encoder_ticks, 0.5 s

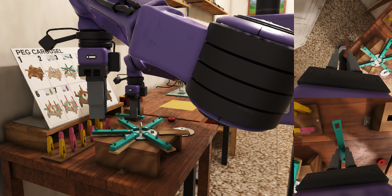R joints 60 30 117 98 -68 -130 -78, 503 -103 70, 1 0 -100, 7 -100 0, 17. L joints 137 96 63 129 47 138 8, 353 376 218, 0 0 -100, 41 -91 0, 28. Torso joints 675. Base. Camera 69 793 346, 38 -90 -21, -92 -39 -1
2734,2389,3384,3159,1274,569,1155,17,3603,3136,2765,3515,2582,3614,2136,28,675,0,0,2048

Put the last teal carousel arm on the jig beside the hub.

2870,2331,3284,3327,1465,519,1356,0,3602,3137,2764,3515,2581,3614,2137,28,676,0,0,2048
